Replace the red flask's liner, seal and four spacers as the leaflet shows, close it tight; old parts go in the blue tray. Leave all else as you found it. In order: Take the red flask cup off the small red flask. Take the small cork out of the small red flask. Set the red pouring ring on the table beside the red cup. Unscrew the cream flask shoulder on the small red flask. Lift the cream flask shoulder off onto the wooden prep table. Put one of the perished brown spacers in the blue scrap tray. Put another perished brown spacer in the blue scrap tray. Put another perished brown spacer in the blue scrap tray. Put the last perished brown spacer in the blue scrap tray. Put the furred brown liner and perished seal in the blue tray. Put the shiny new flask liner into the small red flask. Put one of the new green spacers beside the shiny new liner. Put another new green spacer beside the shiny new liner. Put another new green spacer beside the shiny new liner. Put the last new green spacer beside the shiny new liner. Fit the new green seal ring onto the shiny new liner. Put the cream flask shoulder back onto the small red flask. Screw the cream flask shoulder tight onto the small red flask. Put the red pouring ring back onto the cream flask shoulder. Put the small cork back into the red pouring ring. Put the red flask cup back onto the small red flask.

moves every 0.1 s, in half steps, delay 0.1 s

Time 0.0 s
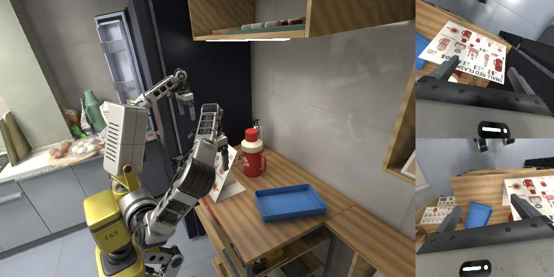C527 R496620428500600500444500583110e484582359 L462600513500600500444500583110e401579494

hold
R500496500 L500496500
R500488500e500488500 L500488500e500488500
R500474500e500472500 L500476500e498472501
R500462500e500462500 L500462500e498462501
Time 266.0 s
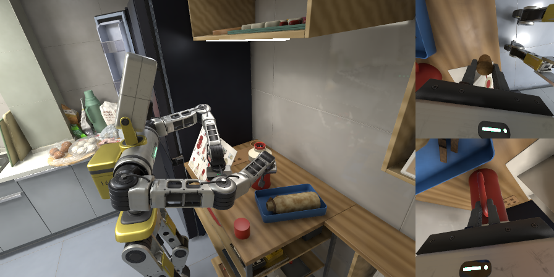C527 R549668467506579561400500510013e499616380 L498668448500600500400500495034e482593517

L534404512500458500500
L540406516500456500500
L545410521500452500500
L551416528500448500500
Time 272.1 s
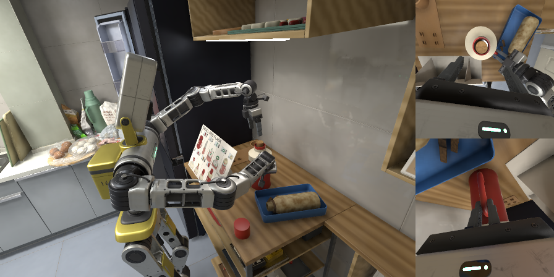C527 R549668467506579561401500510013e499616380 L542615482517598499518495402090e472572523

L424500456501518479500
L421516453503518479500
L420528449503516481500
L424538448504516482500
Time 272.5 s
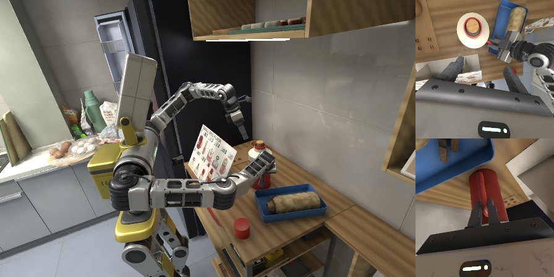C527 R549668467506579561400500510013e499616380 L526616472534594497504495400090e464570532

L428546447504514482500
L434552445502512485500e506494490
L439558442503510489500
L447564440504508491500
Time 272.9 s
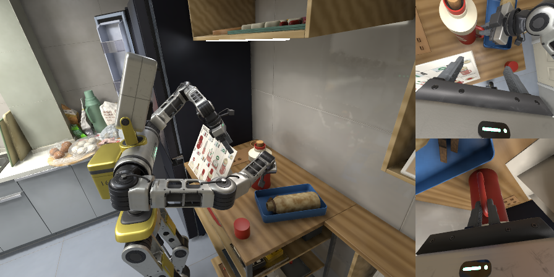C527 R549668467506579561401500510013e499616380 L510627460546589495494498400090e465569530

L452570438502508491500
L462572436
L470572434
L481576430e553528411
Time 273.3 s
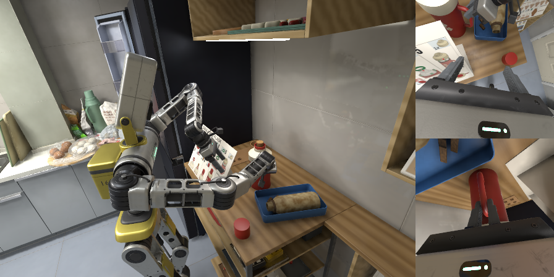C527 R549668467506579561401500510013e499616380 L501642446550586495489500401090e477572515

L492576430
L502574429
L512572429
L522568428
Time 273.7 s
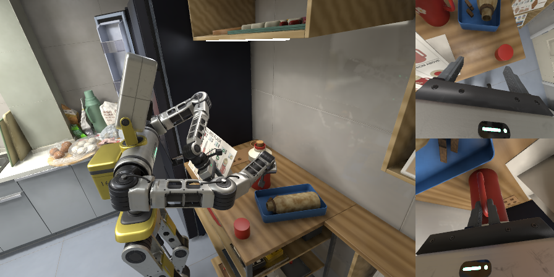C527 R549668467506579561401500510013e499616380 L500659430550587495490500401090e486583495

L532566427e517552423
L542560431e509544433
Re499496498 L546554440
L539542459
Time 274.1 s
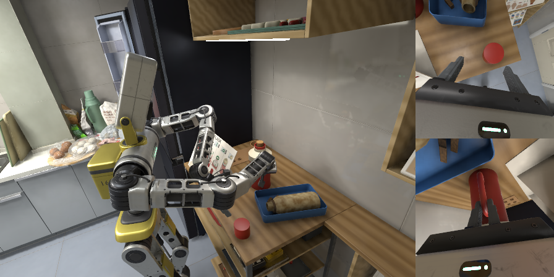C527 R549668467506579561401500510013e499616380 L507673415550587495490500401090e488593479

L529530476
L516516490
hold
hold
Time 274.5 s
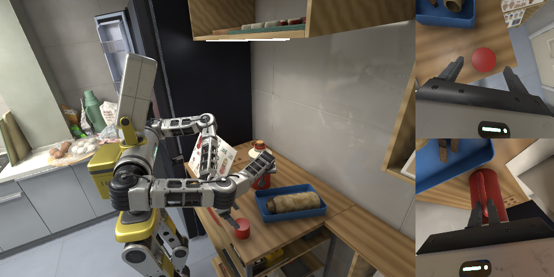C527 R549668467506579561401500510013e499615380 L512679410550587495490500401090e488597476

hold
L506520500
L511540501
L515554500
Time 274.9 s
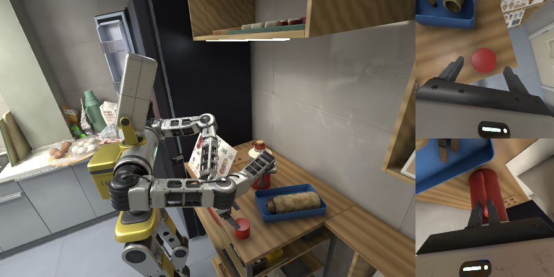C527 R549668467506579561401500510013e499615380 L513682410550587495490500401090e488600476

L516560498e498552492
L514556498e496562501
L512548499
L510536499
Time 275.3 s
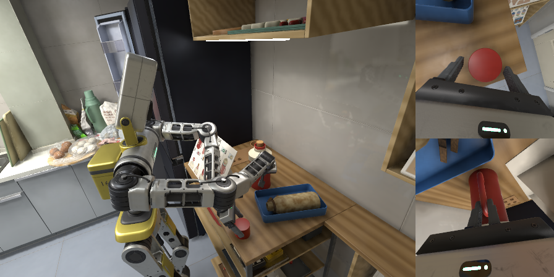C527 R549668467506579561401500510013e499615380 L516694410550587495490500401090e488612475

L506526498
hold
L500504500
L500500500
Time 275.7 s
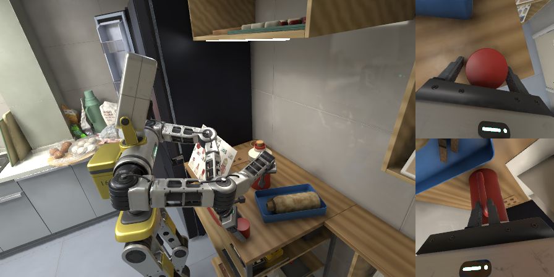C527 R549668467506579561401500510013e499615380 L517699410550587495489500401090e487614474

L500500500500500500460
L500500500500500500460
L500500500500500500460
L500500500500500500490
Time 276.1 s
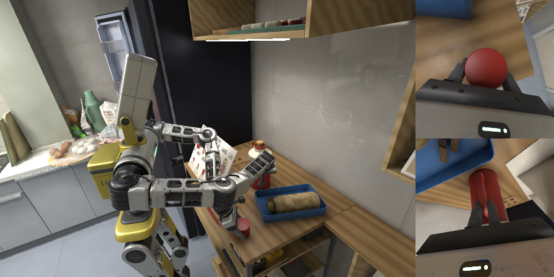C527 R549668467506579561401500510013e499615380 L517699410550587495489500401068e487614474

L500500500500500500490
L500500500500500500490
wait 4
L500480500
L499458502
L494440508
L488428518
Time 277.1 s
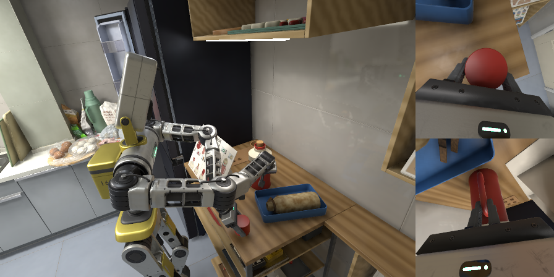C527 R549668467506579561401500510013e499615380 L516691410550587494489500401068e488609477

L480418532e509436541
L473412545e503430549
L473412555500498500500e497432559
L475416562500496500500e490436565
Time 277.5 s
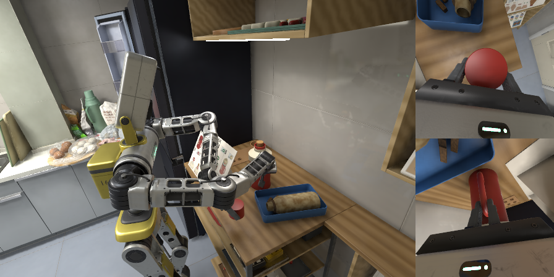C527 R549668467506579561401500510013e499615380 L511672419550586494490500401068e489594488

L480416565501494502500
L487416568502494501500
L495420574502494499500
L502422576500492500500
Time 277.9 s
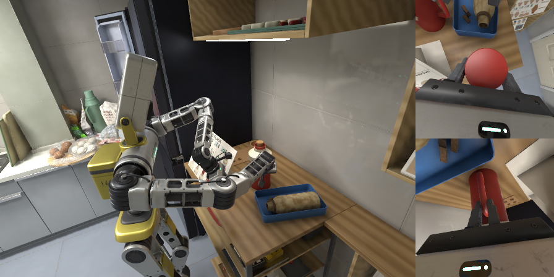C527 R549668467506579561400500510013e499615380 L508653435550586497493500400068e484582504

L514426577501492502500
L525430578501492502500e454462574
L536434580500490500500
L546440579502490499500
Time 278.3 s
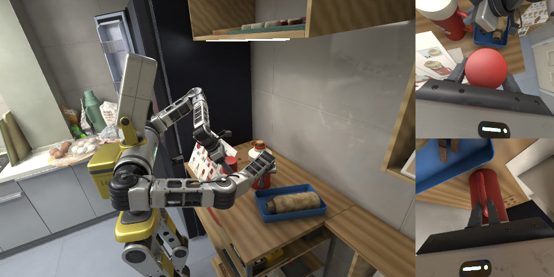C527 R549668467506579561400500510013e499615380 L513638452550587499500499400068e474574522

L557448576502488499500
L567454573500488500500
L575462571500488500500
L580466568499488498500
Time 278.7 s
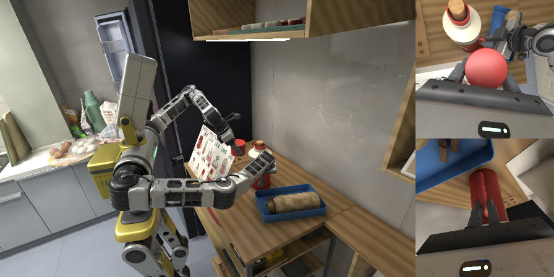C527 R549668467506579561401500510013e499615380 L528627468549587504509500400068e468574530

L583474565499488498500
L585480564502488499500e505502495
L583492563502488499500e511502487
L575502557499486498500
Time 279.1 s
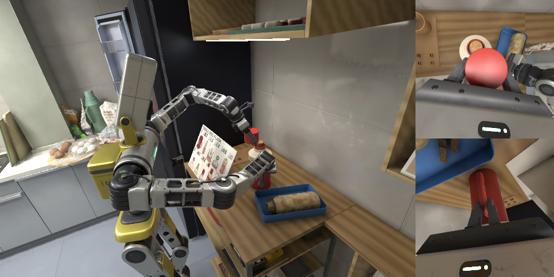C527 R549668467506579561401500510013e499615380 L546623483549587509518500402068e469575529

L550520540499488498500
L524528520502492499500
L508520506
L502506501
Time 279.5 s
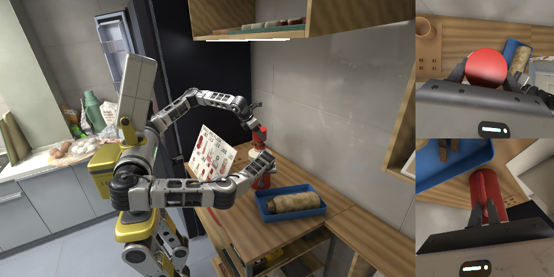C527 R549668467506579561401500510013e499615380 L553627489548587512524500403068e471578528

hold
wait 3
L498502499
hold
hold
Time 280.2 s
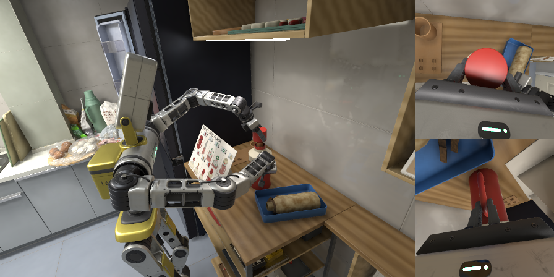C527 R549668467506579561401500510013e499615380 L553628488548587512524500403068e471578528

hold
L500514500
L500528500
L500534500
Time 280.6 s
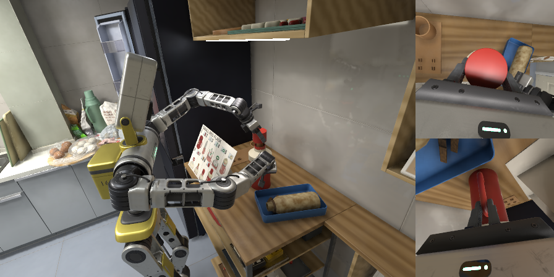C527 R549668467506579561401500510013e499615380 L553631488548587512524500403068e472580528

L500536500
L500538500
L500538500
L500530500
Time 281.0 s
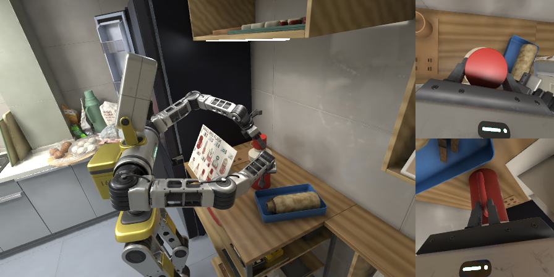C527 R549668467506579561401500510013e499615380 L553639488548587512524500403068e473583529

L500524500
hold
hold
L498502501
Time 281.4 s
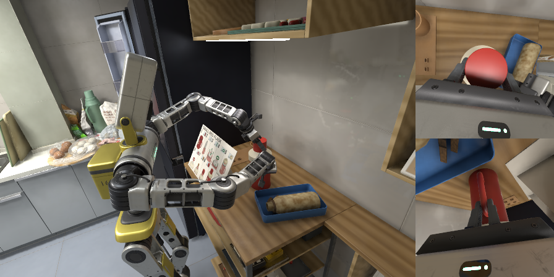C527 R549668467506579561400500510013e499615380 L553642488549586512524500403068e473585529

hold
L498502501500500500500
L500510500
L500520500
L500528500
L498534501
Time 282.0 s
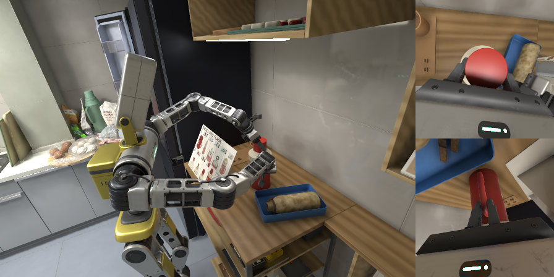C527 R549668467506579561401500510013e499615380 L553642488550586512524500403068e473585529

L498536501
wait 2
L498524501
L498512501
L498504501
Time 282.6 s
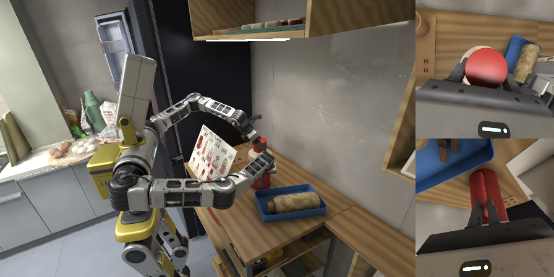C527 R549668467506579561401500510013e499615380 L553642488550586512524500403068e473585529

L498496501
L498494501
hold
hold
L499494498501500502520
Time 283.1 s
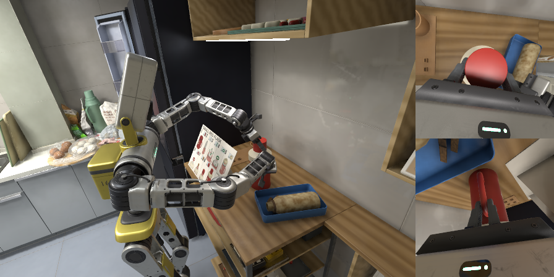C527 R549668467506579561400500510013e499615380 L553642488549586512524500403068e473585529

hold
hold
hold
hold
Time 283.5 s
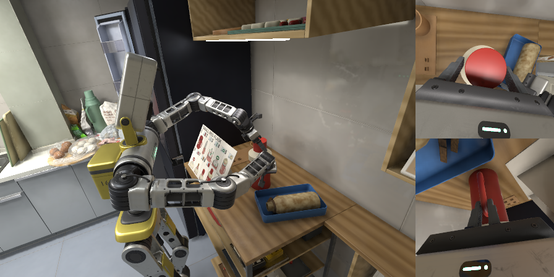C527 R549668467506579561400500510013e499615380 L553642488548587512524500403088e473585529

hold
R500500500500500500528 L496484499
L491468498
L487458499e487474506
R499498498 L487454497
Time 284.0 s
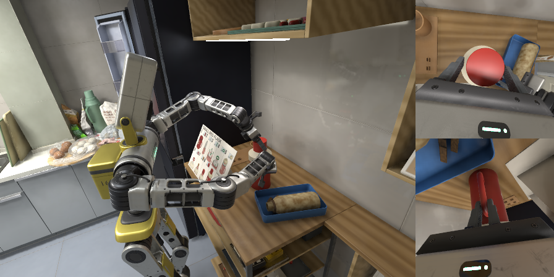C527 R549668467506579561400500510013e499615380 L552637488548587512524500403088e471581529

R499486488 L487450497500500500500
R498470478 L489448497
R498460469 L491440496
R497456466 L491432498
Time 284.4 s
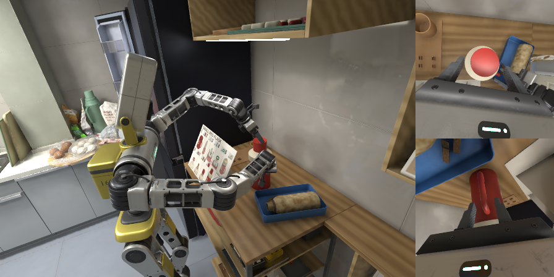C527 R549664464506579561400500510041e499612374 L549625487549587512524500403088e469576530

R495456464498498499500 L493424498
R492456461495496495500e498464455 L495420497
R479456444491492490500e496458439 L495434497
R464454427485488483500e489452420 L496458499
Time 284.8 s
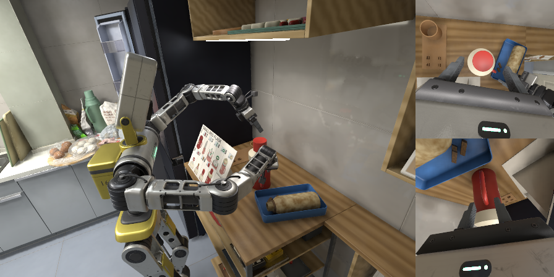C527 R546653453508581558400505507041e499605363 L548607487549587512524500403088e468570528

R456456419480486480500e480450416 L498480501
R451456416479486483500e476452424 L500494500
R450458414479486483500e470458427
R450460414479484483500e464460429
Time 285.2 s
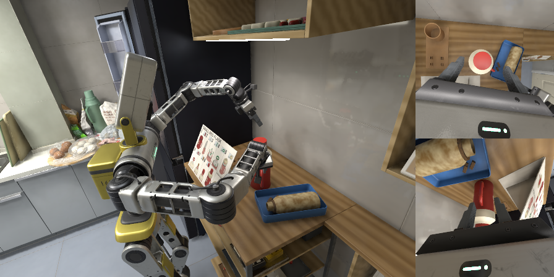C527 R537644437514586548402518497041e494595345 L547605487548587512524500403088e467569527

R448462414477482483500
R448462412475482482500
R448462412475482482500
R450462412473482484500
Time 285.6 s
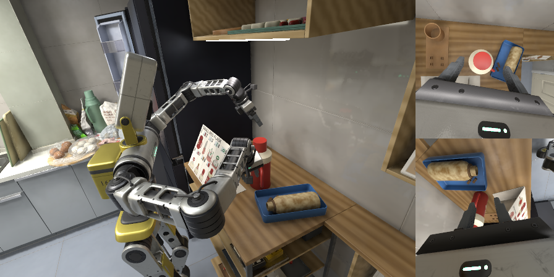C527 R526636418521591535407530480041e484588331 L547605487548587512524500403088e467569527

R449462410471480485500
R447464411470480487500e445478450
R447466411470480487500e444486453
R449466410470480489500e442494453
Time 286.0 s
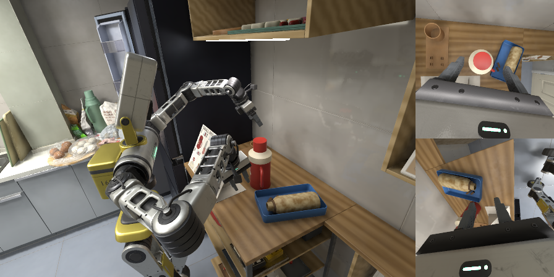C527 R514627398528594519415534461041e472584319 L547605487548587512524500403088e467569527

R449466410473482491500e438500454
R453468417478484494500
R464476435484490496500
R476484457489494499500
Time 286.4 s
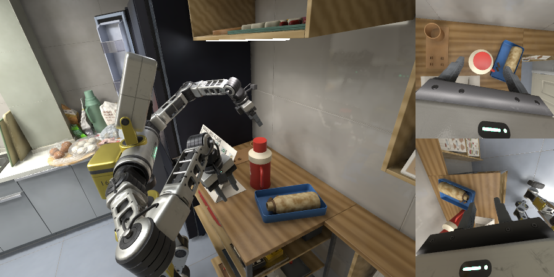C527 R503620380534594506423531445041e459586310 L547605487549587512524500403088e467569527

R489490480
R497496495
hold
hold
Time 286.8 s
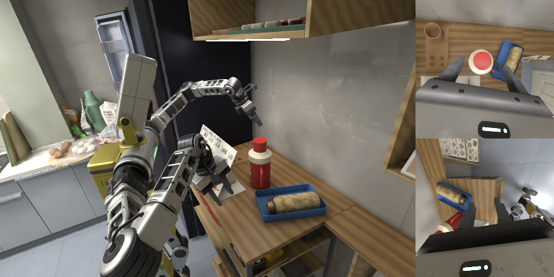C527 R501619376534594504424530442041e457586309 L547605487548587512524500403088e467569527

hold
hold
hold
hold
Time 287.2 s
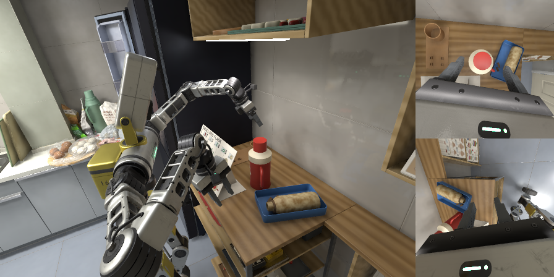C527 R501619376534594504424530442041e457586309 L547605487548587512524500403088e467569527

hold
hold
hold
hold
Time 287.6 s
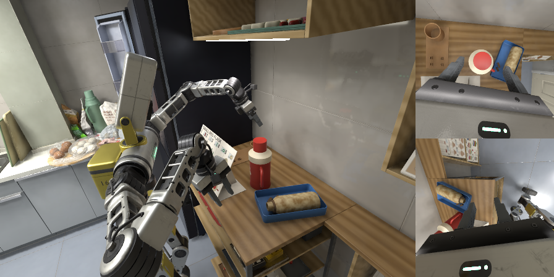C527 R501619376534594504424530442041e457586309 L547605487549587512524500403088e467569527

done
